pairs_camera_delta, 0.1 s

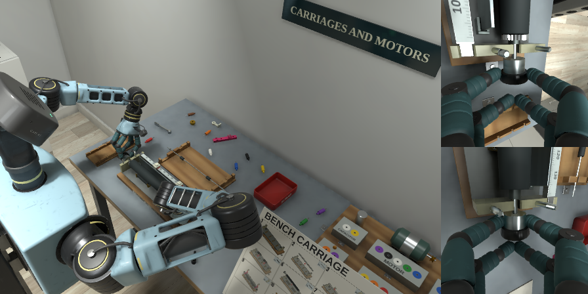R -85 224 1204, 25 41 88, 63 -76 17, 21, tips 19 -18 131, 19 19 131, -19 6 127, -19 -7 127. L -368 21 1414, -30 91 27, -61 4 -79, 28, tips 19 21 130, 19 -23 131, -19 -7 126, -19 7 126. Base. Camera 1039, 3 -75 -66

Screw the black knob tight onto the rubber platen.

R: position x=+2 y=-1 z=+1 rotation rx=-19.1 ry=-12.7 rz=+14.3 grip=-15 thumb thumb_x=+0 thumb_y=+11 thumb_z=-4 index index_x=+0 index_y=-18 index_z=-7 middle middle_x=+0 middle_y=-4 middle_z=-2 ring ring_x=+0 ring_y=+4 ring_z=-2 | L: position x=-5 y=+3 z=+0 rotation rx=+17.1 ry=+11.4 rz=-12.3 grip=-15 thumb thumb_x=+0 thumb_y=-11 thumb_z=-3 index index_x=-4 index_y=+17 index_z=-5 middle middle_x=+0 middle_y=+1 middle_z=-1 ring ring_x=+0 ring_y=-1 ring_z=-1 | base forward=+0 left=+0 turn_left=+0.0
